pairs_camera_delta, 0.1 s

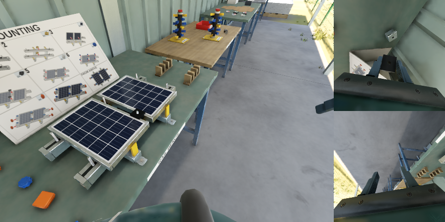R 407 -3 366, 8 29 96, -99 -8 10, 60. L -686 67 472, -41 6 91, -77 -56 -31, 39. Base. Head 8 43. Camera 509, 0 -73 -68

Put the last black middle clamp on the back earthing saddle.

R: position x=+0 y=+0 z=+0 | L: position x=+12 y=-8 z=+0 rotation rx=-8.2 ry=+0.8 rz=+18.2 grip=-10 | base forward=+0 left=+0 turn_left=+0.0
